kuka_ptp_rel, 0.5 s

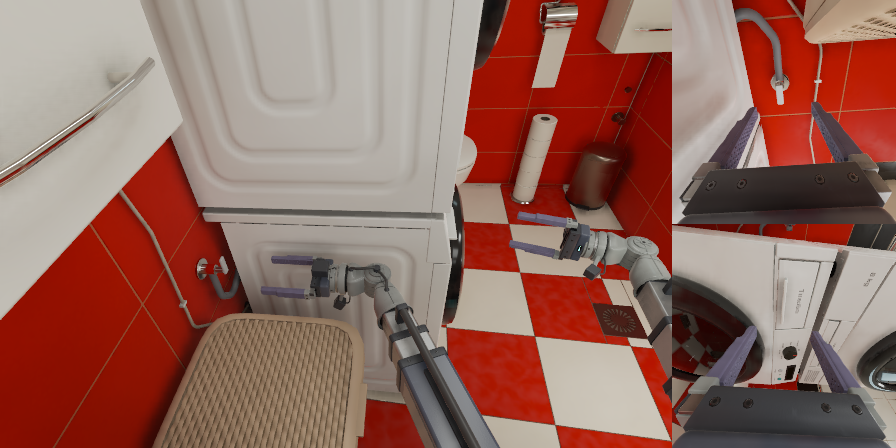R joints 3 72 72 90 -77 0, 656 36 705, 26 96 0, 0 -1 100, 80. L joints 24 35 35 -90 -66 91, 479 601 705, 0 100 1, -100 0 -2, 80. Torso joints 214. Camera -81 324 1359, 74 15 -65, 14 -99 -8

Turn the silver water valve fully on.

END
